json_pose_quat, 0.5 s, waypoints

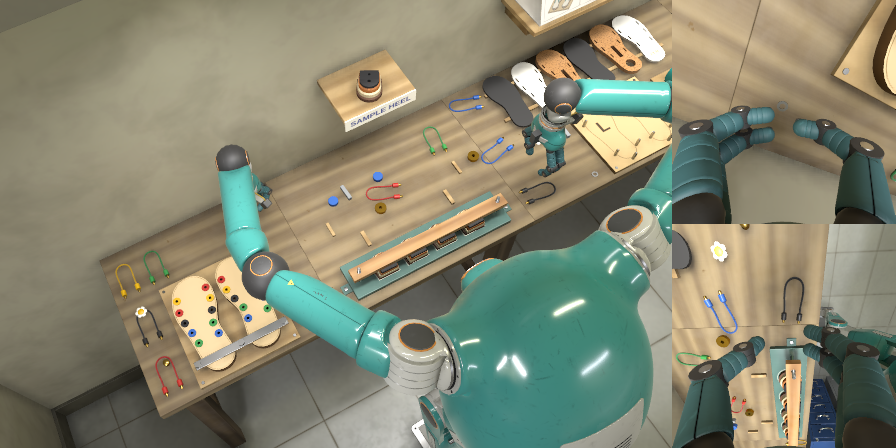R 378 -298 144, 0 0 -100, -100 -2 0, 43, tips 0 -30 146, 12 29 147, -12 29 147. L 638 344 47, 0 -1 -100, -38 92 -1, 18, tips 0 18 129, 12 -17 131, -12 -17 131. Base. Camera -197 455 1475, 44 -17 -88, -46 -88 -6
{"right": {"position": [0.378, -0.298, 0.144], "rotation": [0.003, 0.714, -0.700, 0.001], "gripper": 0.043, "thumb": [0.000, -0.030, 0.146], "index": [0.012, 0.029, 0.147], "middle": [-0.012, 0.029, 0.147]}, "left": {"position": [0.638, 0.344, 0.047], "rotation": [0.001, 0.195, -0.981, 0.006], "gripper": 0.018, "thumb": [0.000, 0.018, 0.129], "index": [0.012, -0.017, 0.131], "middle": [-0.012, -0.017, 0.131]}, "base": [0.000, 0.000, 0.000]}

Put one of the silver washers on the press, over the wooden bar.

{"right": {"index": [0.012, 0.030, 0.147], "middle": [-0.012, 0.029, 0.146]}, "left": {"position": [0.642, 0.343, -0.003], "rotation": [0.003, 0.194, -0.981, 0.001], "index": [0.012, -0.018, 0.132]}}
